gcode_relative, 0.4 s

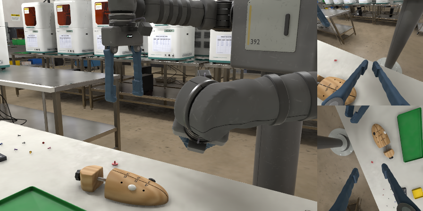R 585 -86 1010, 0 0 -100, 98 19 -1, 76. L 512 98 915, -55 -64 -53, -66 73 -19, 15. Camera 975 562 1160, -59 -77 -24, -79 61 0

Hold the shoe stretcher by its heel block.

T1 G91 G1 X29.8 Y13.1 Z-23.1 A-0.3 B0.1 C-29.7 S75.6
T2 G91 G1 X1.6 Y-1.4 Z-7.7 A-0.9 B0.5 C0.5 S14.6
